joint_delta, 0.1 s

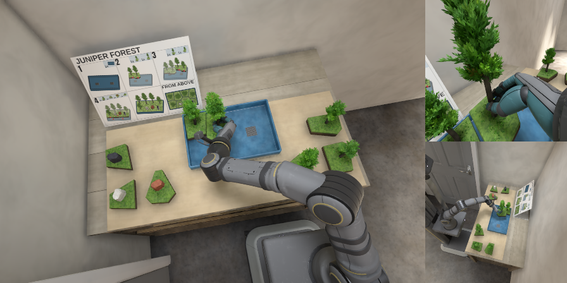R joints -16 38 35 95 84 -67 4, 565 262 171, 73 31 -60, 39 -92 0, 6, tips 13 28 104, 18 47 105, 4 46 104. Torso joints 499. Base. Camera 181 282 961, 37 1 -93, -15 -99 -7

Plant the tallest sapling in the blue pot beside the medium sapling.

R474588475370503475465494t503515495i499490496m500496499
